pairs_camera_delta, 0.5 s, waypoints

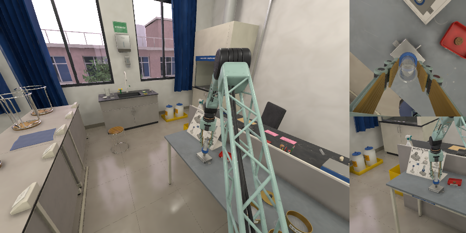R 267 243 1100, 0 91 41, 92 16 -35, 49. Camera 829, 0 -91 -41

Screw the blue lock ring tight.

position x=+0 y=+7 z=+3 rotation rx=+0.1 ry=-0.4 rz=-0.2 grip=+23
